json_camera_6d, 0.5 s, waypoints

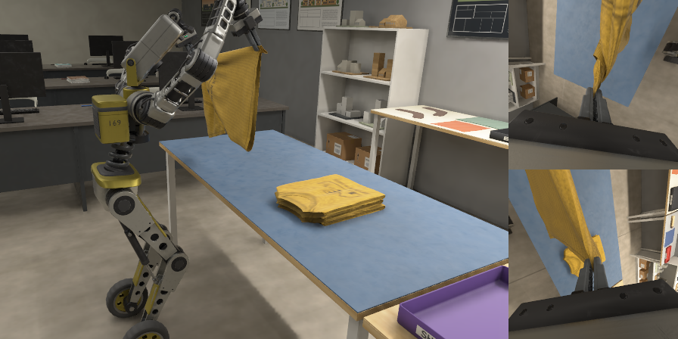R 11 -446 1535, 44 73 52, 76 -61 21, 5. L -301 -563 2110, 36 79 49, -81 53 -26, 3. Base. Camera 646, 3 -95 -32
{"right": {"position": [0.011, -0.446, 1.535], "rotation": [-0.472, -0.299, 0.829, 0.763, -0.610, 0.214], "gripper": 0.005}, "left": {"position": [-0.301, -0.563, 2.110], "rotation": [0.468, 0.298, -0.832, -0.805, 0.532, -0.262], "gripper": 0.003}, "base": [0.000, 0.000, 0.000]}

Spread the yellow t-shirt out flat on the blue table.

{"right": {"position": [-0.016, -0.441, 1.521], "rotation": [-0.472, -0.296, 0.830, 0.727, -0.664, 0.176], "gripper": 0.000}, "left": {"position": [-0.329, -0.558, 2.097], "rotation": [0.468, 0.300, -0.831, -0.770, 0.601, -0.217], "gripper": 0.002}, "base": [0.000, 0.000, 0.000]}
